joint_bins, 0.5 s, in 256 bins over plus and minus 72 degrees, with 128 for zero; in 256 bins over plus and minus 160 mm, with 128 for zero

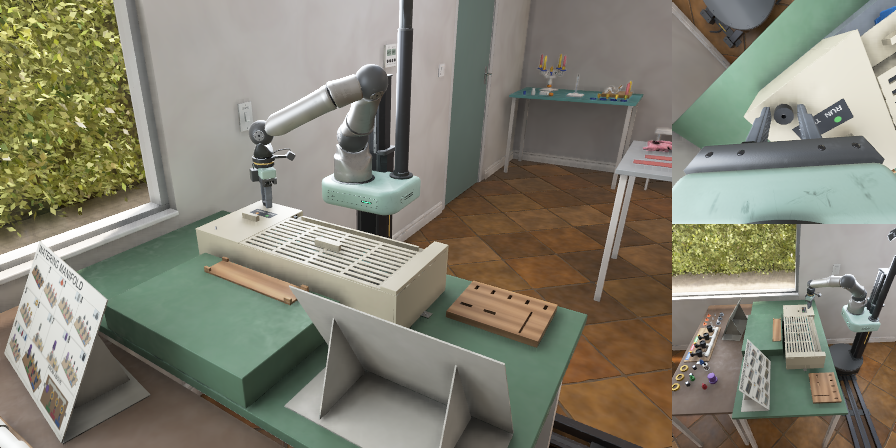R joints -49 52 -80 121 59 64 154, 456 -72 135, 0 0 -100, 58 82 0, 38. Torso joints 498. Base. Camera 1563 928 688, -76 -51 -40, -54 84 -2

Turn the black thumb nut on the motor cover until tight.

133 114 140 128 115 116 58 87 128 128 128 128
